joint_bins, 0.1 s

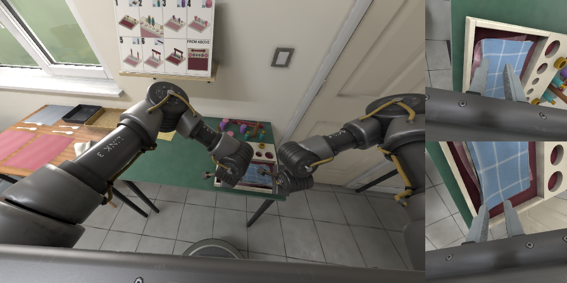R joints 91 29 -125 134 -72 -47 110, 429 -248 855, 43 -5 -90, 90 -10 43, 24. L joints 91 -14 -118 103 -72 -30 113, 448 -47 853, 44 -4 -90, 89 -10 44, 24. Torso joints 752. Base. Head 3 49. Camera 128 4 1446, 66 3 -75, 5 -100 0

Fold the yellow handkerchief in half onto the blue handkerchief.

133 130 132 127 129 142 123 56 131 132 134 127 129 138 122 55 128 128 128 128 128 128
